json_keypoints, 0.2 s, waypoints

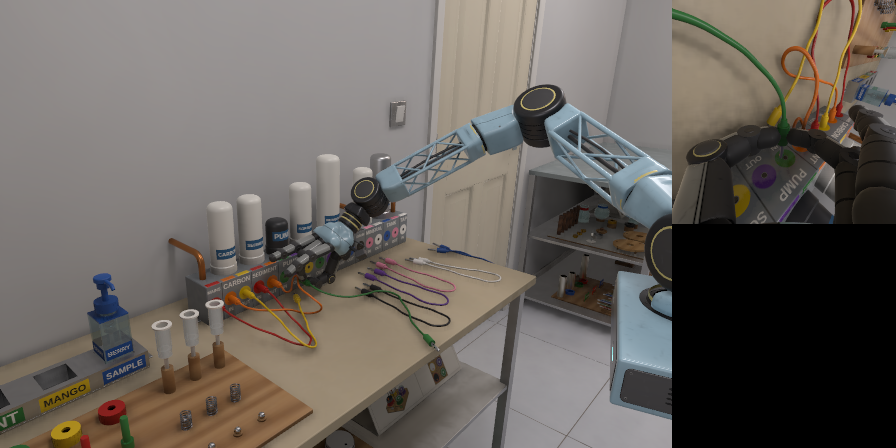R 859 -27 853, 36 63 -69, 18 67 72, 7, tips 0 -17 159, 30 93 177, 0 13 161, -30 107 171. Base. Camera 244 987 1415, 43 -84 -33, -89 -46 0
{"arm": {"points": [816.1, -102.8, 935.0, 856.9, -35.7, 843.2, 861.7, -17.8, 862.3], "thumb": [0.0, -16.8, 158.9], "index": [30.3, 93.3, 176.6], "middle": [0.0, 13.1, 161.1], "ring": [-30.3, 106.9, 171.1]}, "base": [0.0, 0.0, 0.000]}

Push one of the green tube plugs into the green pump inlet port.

{"arm": {"points": [819.1, -93.4, 934.8, 860.6, -24.2, 845.4, 864.2, -10.7, 859.7], "thumb": [0.0, -3.5, 150.7], "index": [30.3, 93.4, 176.5], "middle": [0.0, -7.9, 148.1], "ring": [-30.3, 107.1, 171.0]}}
